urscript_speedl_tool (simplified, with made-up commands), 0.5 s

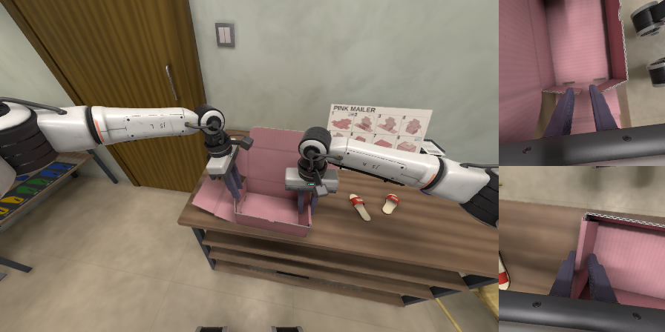R 184 473 299, 15 99 -3, -97 15 20, 22. L -40 438 352, 22 98 -3, -20 1 -98, 27. Base. Head 0 43. Camera 1205, 0 68 73, 100 0 0

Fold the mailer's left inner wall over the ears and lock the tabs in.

right: speedl(in_tool([-0.001, -0.003, 0.002, 0.01, 0.00, -0.01]), a=5)
right: rq_move(229)
left: speedl(in_tool([0.000, 0.000, 0.000, 0.00, 0.00, 0.00]), a=5)
left: rq_move(200)
set_base([0.000, 0.000, 0.000])
set_head([0.00, 0.00])
